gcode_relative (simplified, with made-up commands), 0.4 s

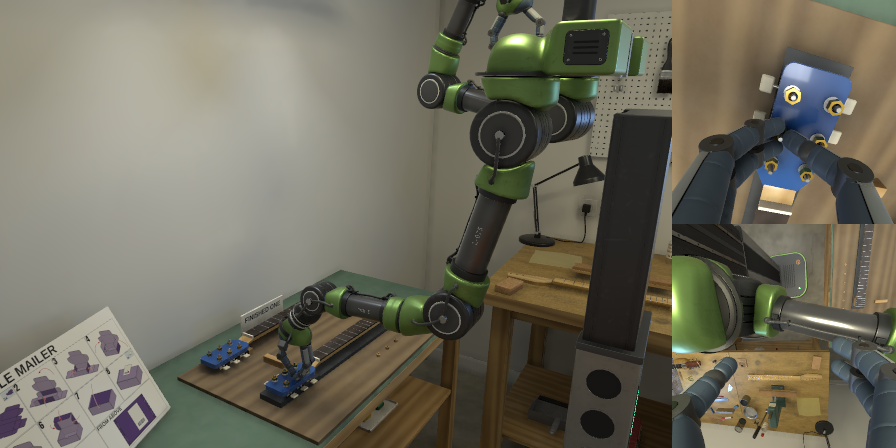R 222 -274 1747, -17 4 -98, 99 0 -17, 90, tips 0 -54 146, 12 53 147, -12 53 147. L 578 225 929, 1 0 -100, 99 14 1, 0, tips 0 7 143, 12 -8 146, -12 -8 146. Base. Camera -177 1191 1672, 53 -81 -27, -84 -55 1

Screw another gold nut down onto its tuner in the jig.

T1 G91 G1 X0.0 Y0.0 Z0.0 A0.0 B0.0 C0.0 S90.1
T2 G91 G1 X-0.4 Y0.5 Z2.1 A0.1 B-0.1 C7.5 S3.8
T2 M100 (thumb) 0.0 6.6 0.8
T2 M100 (index) 0.0 -6.4 1.5
T2 M100 (middle) 0.0 -4.8 0.8
